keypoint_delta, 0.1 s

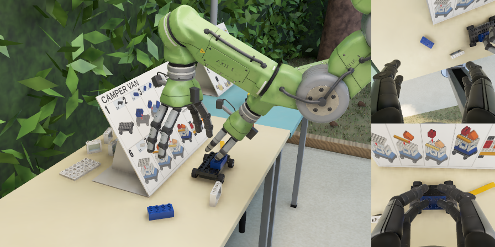R 90 553 1065, -53 82 22, 38 0 92, 17, tips 18 -16 146, 18 16 147, -18 16 146, -18 -16 146. L -8 410 840, 0 100 0, 72 0 69, 126, tips 18 74 147, 18 -74 147, -18 -74 147, -18 74 147. Base. Camera 629, 0 40 92, 100 0 0

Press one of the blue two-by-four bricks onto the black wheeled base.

R504513502505502505501502496t500501500i500500499m500501500r500501501 L499500500 B500500500
